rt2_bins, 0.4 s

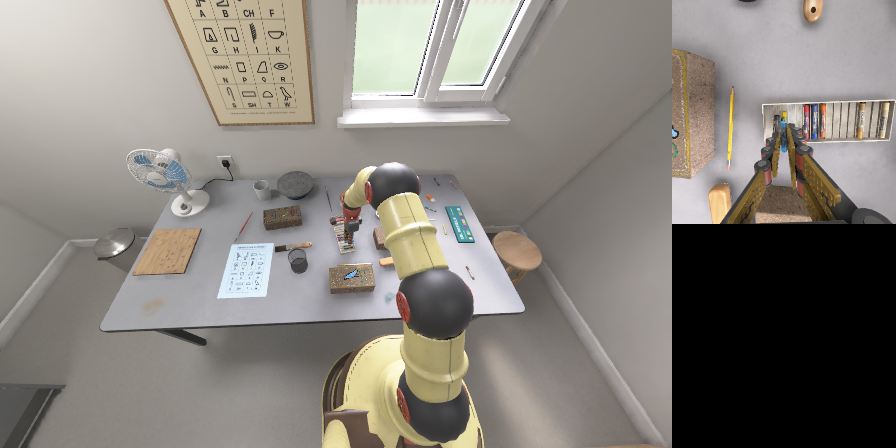R 651 92 65, -1 -1 -100, 98 19 -1, 10. Base. Head -3 53. Camera 55 190 992, 60 -3 -80, -5 -100 0

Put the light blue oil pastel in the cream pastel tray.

0 136 137 124 128 127 126 241 128 128 128 128 128
